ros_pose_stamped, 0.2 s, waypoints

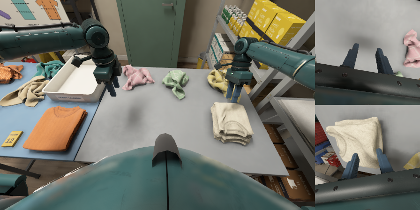R 504 -305 927, -45 0 -89, 89 1 -45, 40. L 468 194 991, 0 0 -100, 100 -1 0, 40. Base. Head 3 51. Camera 105 4 1350, 63 3 -78, 5 -100 0
right_pose: {position: {x: 0.5039, y: -0.3052, z: 0.9268}, orientation: {x: -0.684, y: -0.692, z: 0.162, w: 0.164}}
right_gripper: {position: 0.0403}
left_pose: {position: {x: 0.4676, y: 0.1942, z: 0.9905}, orientation: {x: -0.710, y: -0.705, z: 0.000, w: 0.002}}
left_gripper: {position: 0.0397}
base: {forward: 0.0000, left: 0.0000, turn_left: 0.000}
head: {pan: 0.052, tilt: 0.892}

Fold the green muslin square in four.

right_pose: {position: {x: 0.5086, y: -0.2929, z: 0.9401}, orientation: {x: -0.688, y: -0.697, z: 0.140, w: 0.144}}
left_pose: {position: {x: 0.4678, y: 0.1939, z: 0.9905}, orientation: {x: -0.710, y: -0.705, z: 0.000, w: 0.002}}
base: {forward: -0.0001, left: 0.0000, turn_left: 0.000}
